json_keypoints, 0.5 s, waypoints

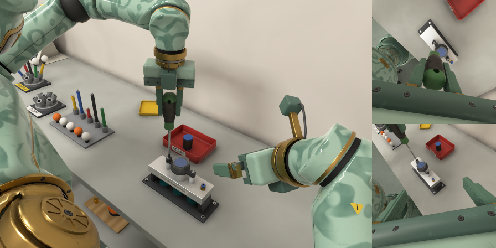R 430 -260 269, 25 71 -66, 94 -33 0, 110. L 427 -28 273, 0 0 -100, 73 -68 0, 32. Base. Camera 80 -455 614, 57 60 -57, 75 -66 5
{"right": {"points": [400.4, -344.7, 348.3, 369.2, -238.0, 269.2, 491.5, -281.3, 269.0]}, "left": {"points": [427.1, -27.6, 393.0, 445.9, -45.4, 273.1, 408.3, -10.1, 273.0]}, "base": [0.0, 0.0, 0.000]}

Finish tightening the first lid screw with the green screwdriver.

{"right": {"points": [401.2, -344.7, 347.8, 369.9, -238.2, 268.4, 492.5, -281.3, 268.7]}, "left": {"points": [425.7, -23.8, 388.5, 419.7, -43.4, 268.5, 431.3, -3.5, 268.6]}, "base": [0.2, -0.6, 0.000]}
